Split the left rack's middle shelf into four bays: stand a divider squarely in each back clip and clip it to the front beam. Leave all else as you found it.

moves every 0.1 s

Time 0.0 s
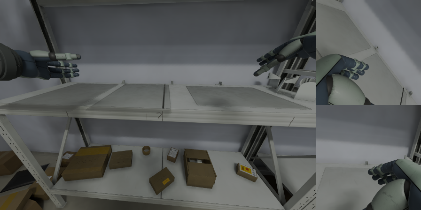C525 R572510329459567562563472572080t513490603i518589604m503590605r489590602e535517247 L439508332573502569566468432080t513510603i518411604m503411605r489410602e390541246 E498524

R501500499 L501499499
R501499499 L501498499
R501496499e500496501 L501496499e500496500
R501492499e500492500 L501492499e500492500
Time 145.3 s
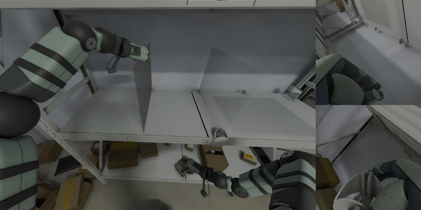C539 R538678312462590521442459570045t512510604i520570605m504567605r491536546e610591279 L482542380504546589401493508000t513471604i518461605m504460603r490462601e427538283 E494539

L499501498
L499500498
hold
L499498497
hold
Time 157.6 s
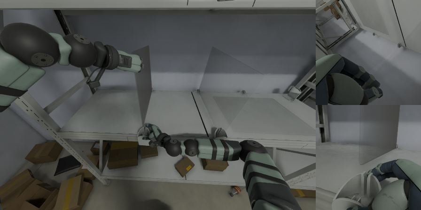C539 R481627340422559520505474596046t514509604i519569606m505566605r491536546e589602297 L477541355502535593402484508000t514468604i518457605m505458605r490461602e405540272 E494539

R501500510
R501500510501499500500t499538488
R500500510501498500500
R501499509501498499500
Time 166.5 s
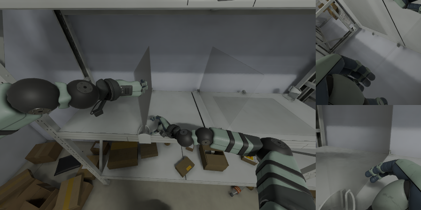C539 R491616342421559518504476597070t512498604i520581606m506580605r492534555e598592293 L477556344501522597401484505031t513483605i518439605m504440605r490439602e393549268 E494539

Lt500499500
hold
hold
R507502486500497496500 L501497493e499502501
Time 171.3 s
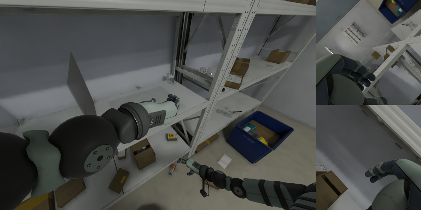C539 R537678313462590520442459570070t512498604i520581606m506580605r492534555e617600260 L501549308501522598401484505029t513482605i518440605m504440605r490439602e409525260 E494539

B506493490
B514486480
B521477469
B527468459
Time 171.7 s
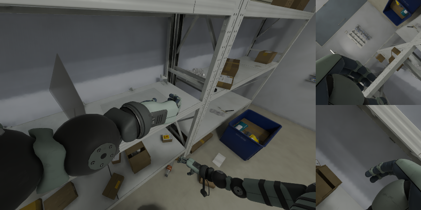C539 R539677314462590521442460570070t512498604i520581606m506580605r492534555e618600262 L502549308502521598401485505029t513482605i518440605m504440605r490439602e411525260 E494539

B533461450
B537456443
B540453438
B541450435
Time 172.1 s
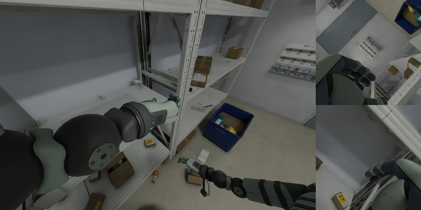C539 R538678313462590520442460571070t512498604i520581606m506580605r492534555e615600260 L502550308501522598401485505029t513482605i518440605m504440605r490439602e408525256 E494539

B542448433
B542449433
B541450435
B539453439
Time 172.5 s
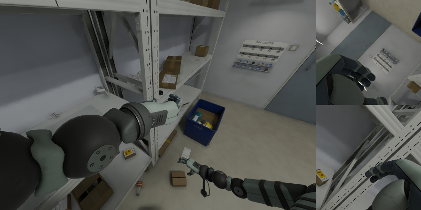C539 R538678312462590520442460571070t512498604i520581606m506580605r492534555e615600260 L502549308501522598401485505029t513482605i518440605m504440605r490439602e408525255 E494539

B535458445
B531464452
B525471461
B519478470
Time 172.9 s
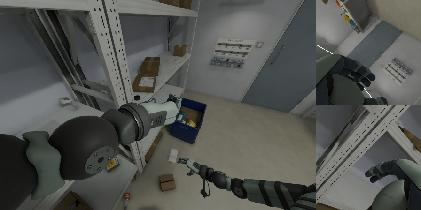C540 R537678312462590520442460571070t512498604i520581606m506580605r492534555e616600259 L501549307501522598401484505029t513482605i518440605m504440605r490439602e408525257 E494539

B512486481
B506494492
hold
hold
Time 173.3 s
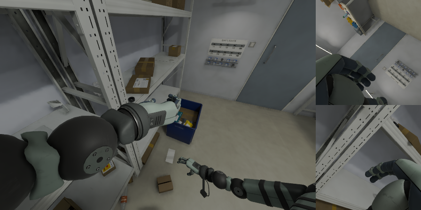C539 R537677312462590520442460570070t512498604i520581606m506580605r492534555e618600260 L501549307501521598401485505029t513482605i518440605m504440605r490439602e410525260 E494539

hold
hold
hold
E505499
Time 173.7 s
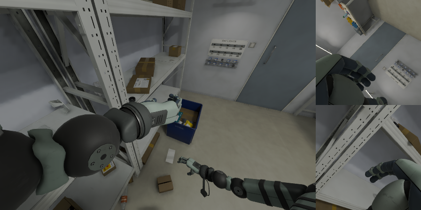C539 R538678313462590520442460571070t512498604i520581606m506580605r492534555e618600260 L502550308501522598401484505029t513482605i518440605m504440605r490439602e411525261 E494539

L498499498 E524499
E554497
E587496
E617494
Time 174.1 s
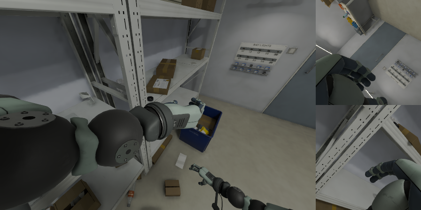C539 R558678301468590529461460583070t512498604i520581606m506580605r492534555e623600230 L521550305525522594405485529029t513482605i518440605m504440605r490439602e422526281 E508538

E638493
E649493
E649493
E637493
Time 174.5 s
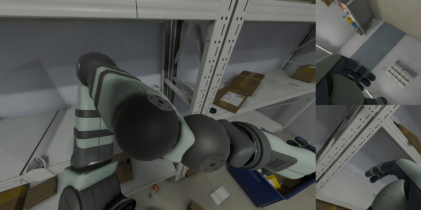C537 R590679252491590542517460590070t512498604i520581606m506580605r492534555e601601156 L562550276576522561441485579029t513482605i518440605m504440605r490439602e468526316 E544537

R498499500 E615494
E584496
E549498
hold
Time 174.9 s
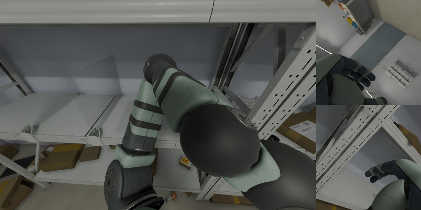C536 R592679218506590543547460578070t512498604i520581606m506580605r492534555e570602125 L575551251592522531472485595029t513482605i518440605m504440605r490439602e501527320 E564536

hold
hold
hold
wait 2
B500501500
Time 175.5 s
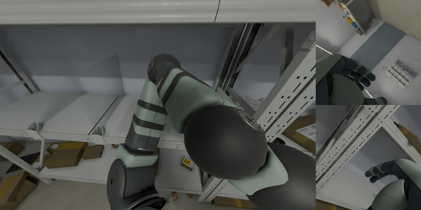C536 R592679217507590543548460578070t512498604i520581606m506580605r492534555e568602124 L576551250593522530473485595029t513482605i518440605m504440605r490439602e503527320 E565536

B504509501
B512521502
B520534502
B525544503
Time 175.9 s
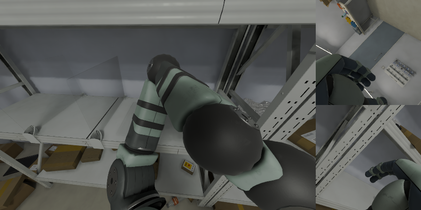C535 R592679219507590543548459577070t512498604i520581606m506580605r492534555e568602124 L576551251593521530473484595029t513482605i518440605m504440605r490439602e502527321 E565536

B527549504
B528550504
B525545503
B520536503
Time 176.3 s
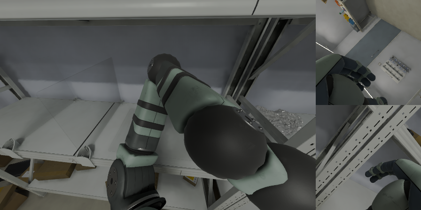C536 R592679216507590542548460578070t512498604i520581606m506580605r492534555e568601119 L576551250593522530473485595029t513482605i518440605m504440605r490439602e502527316 E565536

B513524502
B506510501
hold
hold
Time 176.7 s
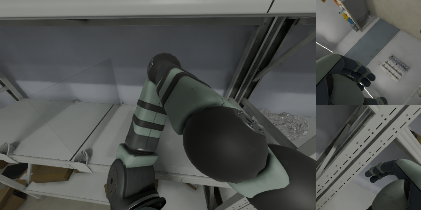C536 R592679216507590542548460578070t512498604i520581606m506580605r492534555e568601123 L576551249593521530473485595029t513482605i518440605m504440605r490439602e503526319 E565536

hold
hold
hold
hold
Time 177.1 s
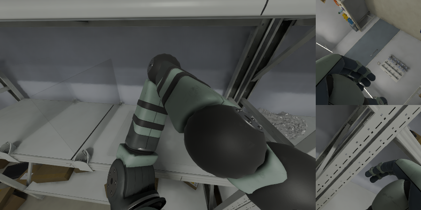C536 R592679217507590542548460578070t512498604i520581606m506580605r492534555e568602124 L576551250593522530473485595029t513482605i518440605m504440605r490439602e502527320 E565536

hold
hold
hold
hold
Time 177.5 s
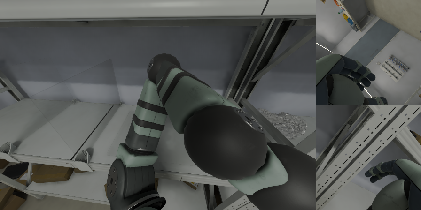C536 R592679217507590543548459578070t512498604i520581606m506580605r492534555e568602124 L576551250593522530473484595029t513482605i518440605m504440605r490439602e503527321 E565536

Lt500503500i500496501m500498500r500501500
Lt500511501i501487502m500492501r500509496
Lt500521501i502479501m500482502r501522483
Lt500524499i502480499m501476500r502526466
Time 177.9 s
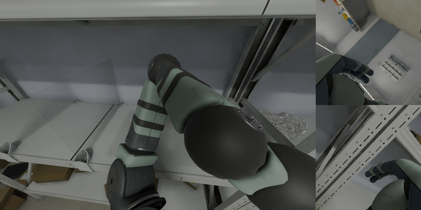C536 R592679217507590543548460578070t512498604i520581606m506580605r492534555e568602124 L576551250593522530473485595059t513497606i519423607m504427607r490455592e503527320 E565536

Lt500519498i501484497m501479499r502518462
Lr501506471
Lm501495499r500500489
Lr500500495
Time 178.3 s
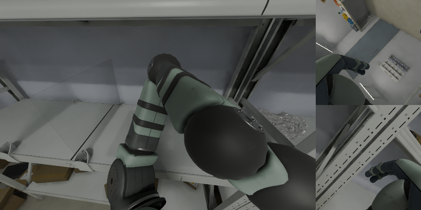C536 R592679217507590543548460578070t512498604i520581606m506580605r492534555e568602124 L576551250593522530473485595080t513510603i520411605m505411606r491467558e503527320 E565536

L499500502t500499500i500502500m500501499r500500498
L500502510497498503500t500496501i500501500m500500499
L501504521494496507500t500491503i500503501m500503501r500499498
L503506531491494510500t500498501i501500500m500503500r500500499
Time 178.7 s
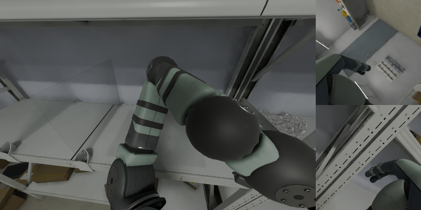C536 R592679217507590543548459578070t512498604i520581606m506580605r492534555e568602124 L577552256590530532470488595078t513505605i519416606m505412605r491466555e502529324 E565536

L504507538489493512500
L504507542488492512500
L505506543488492512500i500498499
L505506545488492512500e491523521
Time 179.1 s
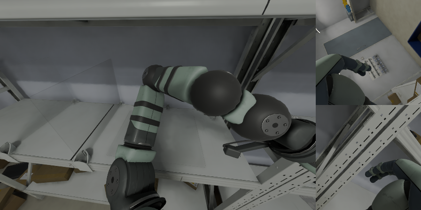C536 R592679217507590543548460578070t512498604i520581606m506580605r492534555e568602124 L579556274579551535461498592078t513507604i520417606m505415605r492467555e497537333 E565536

L506506546488492511500
L506505549488491510500
L506505551488490510500
L506505552488490509500
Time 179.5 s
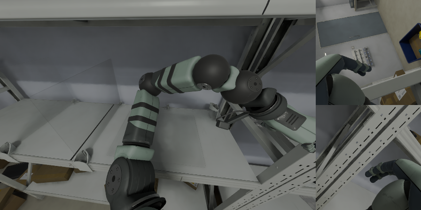C536 R592679217507590543548460578070t512498604i520581606m506580605r492534555e568602124 L582560295564569533448507585078t513507604i520418606m505415605r492467555e492546340 E565536

L506506552488490508500
L507506552489490508500
L507505552489490507500e500510505
L507505552490490506500e502509504
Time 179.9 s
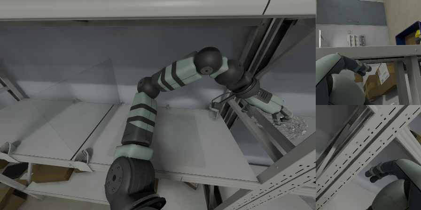C536 R592679217507590543548460578070t512498604i520581606m506580605r492534555e568602124 L585563318551581529435515574078t513507604i520418606m505415605r492467555e489551343 E565536

L507507552490490506500e503505502
L506507552491490505500e505503501
L506507552492489504500e508502500
L506509551493489504500
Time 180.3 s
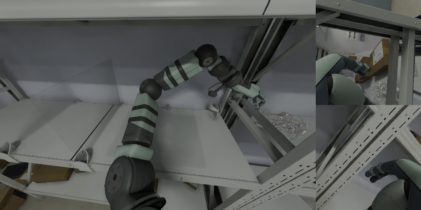C536 R592679217507590542548460578070t512498604i520581606m506580605r492534555e568602123 L588567341540588524423518561078t513507604i520418606m505415605r492467555e491553344 E565536

L507510550493489504500
L507511550494488503500
L507513550495488503500
L507516549496488502500
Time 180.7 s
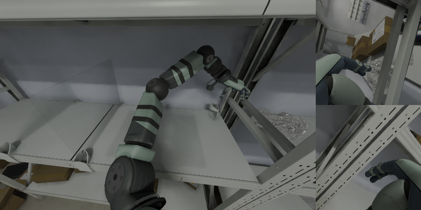C536 R592679217507590542548460578070t512498604i520581606m506580605r492534555e568602123 L592573362531592522413519545078t513507604i520418606m505415605r492467555e498552342 E565536

L507518549497488502500
L506522547498488503500
L507526544500488503500
L506530540502488503500e538513487
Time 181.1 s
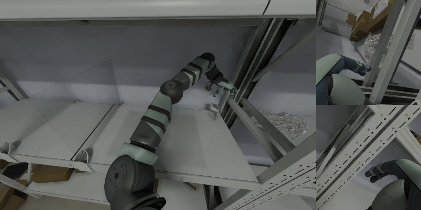C536 R592679217507590542548460578070t512498604i520581606m506580605r492534555e568602123 L595584383523594525406515529078t513507604i520417606m505415605r492467555e511552337 E565536

L505534536503488503500e535520489
L504533527503490503500
L503529518503493502500
L500517509503496501500
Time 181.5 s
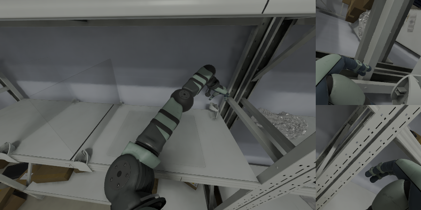C536 R592679217507590542548460578070t512498604i520581606m506580605r492534555e568601123 L596597393516594531402510517078t513507604i520417606m505415605r492467555e521560334 E565536

hold
hold
hold
hold
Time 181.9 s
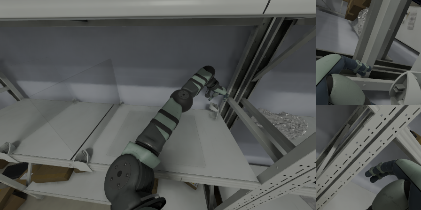C536 R592679217507590542548460578070t512498604i520581606m506580605r492534555e568601123 L596597394515593532402510517078t513507604i520417606m505415605r492467555e521560335 E565536

hold
hold
L498500498
hold
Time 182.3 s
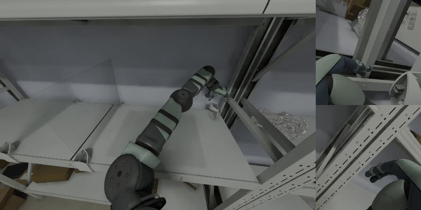C536 R592679217507590542548460578070t512498604i520581606m506580605r492534555e568601123 L596597394515593532402510517078t513507604i520417606m505415605r492467555e521560335 E565536

hold
hold
L496512500
L495525502500501500500
L495528505
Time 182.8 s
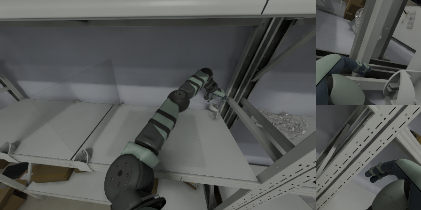C536 R592679217507590543548460578070t512498604i520581606m506580605r492534555e568601124 L596603395515593532402510517078t513507604i520417606m505415605r492467555e518563338 E565536

L497525505500501500500
L499519503e507512499
L500512502
L500505500
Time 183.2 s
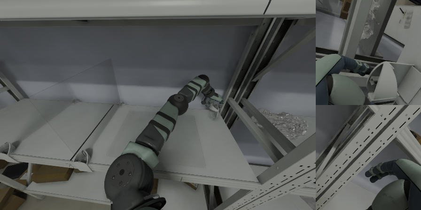C536 R592679217507590542548460578070t512498604i520581606m506580605r492534555e568602123 L596611397515594532402510518078t513507604i520417606m505415605r492467555e519568338 E565536

hold
hold
hold
hold
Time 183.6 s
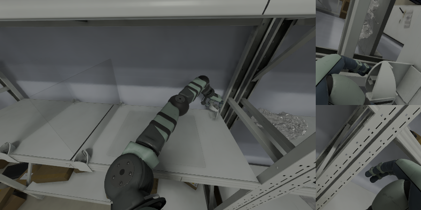C536 R592679217507590542548460578070t512498604i520581606m506580605r492534555e568602123 L596612397515594532402510518078t513507604i520417606m505415605r492467555e519568338 E565536

L498500498t500498500m500502500
Lt500495500i500500499m500506500
Lt500492500i500504499m500509500
Lt500490500i500507499m500511500
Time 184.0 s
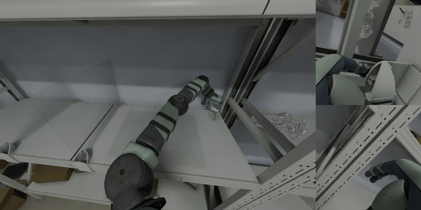C536 R592679217507590542548460578070t512498604i520581606m506580605r492534555e568602123 L596612397515594532402510518069t513502605i520419607m505420605r492467555e519568338 E565536

Lt500489500m500511500
Lt500489500i500505499m500511500
Lt500489500i500507500m500511500
Lt500494500i500509500
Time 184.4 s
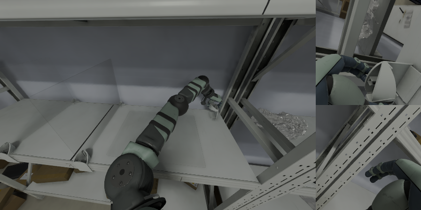C536 R592679217507590542548460578070t512498604i520581606m506580605r492534555e568602123 L596612397515594532402510518049t513491605i520428605m505431605r492467555e519568338 E565536

Lt500502500i500511500m500499500
Lt500501500i500505500m500501500
Lt501486498m500507498r500500499
Lt502470494i499508498m500514496r500500498
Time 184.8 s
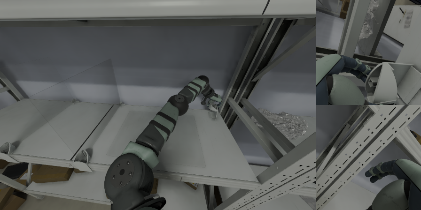C536 R592679217507590542548460578070t512498604i520581606m506580605r492534555e568602123 L596612397515594532402510518047t513493605i520433606m505433605r492467555e519568339 E565536

Lt503461489i499514497m500517494r500500497
Lt502464490i499515497
Lt502463489i499518497m499520494r500500498
Lr500500498
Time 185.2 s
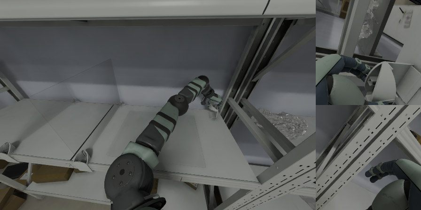C536 R592679217507590542548460578070t512498604i520581606m506580605r492534555e568602123 L596612397515594532402510518044t513489604i520433605m506433605r492467552e519568338 E565536

Lt503464489r500500498
L498498498
L497490498r500499498
L496483495
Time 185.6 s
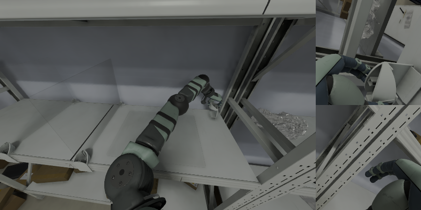C536 R592679217507590542548460578070t512498604i520581606m506580605r492534555e568602123 L595609397515593532402510518044t513489604i520433605m505433605r491466549e519567338 E565536

L491484487500502500500
L484488481500504500500r500499498
L477492476500506500500
L474496471500506499500
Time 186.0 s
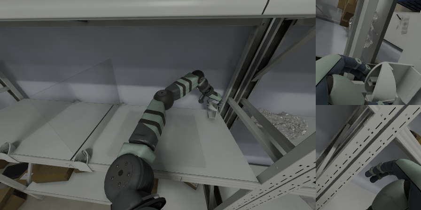C536 R592679217507590543548460578070t512498604i520581606m506580605r492534555e568602123 L589605388517593531403510524044t513489604i520433605m505433605r491465547e504566345 E565536

L473498467500507499500e455514515
L473499464500507500500
L476503466500507501500
L478507470500507500500
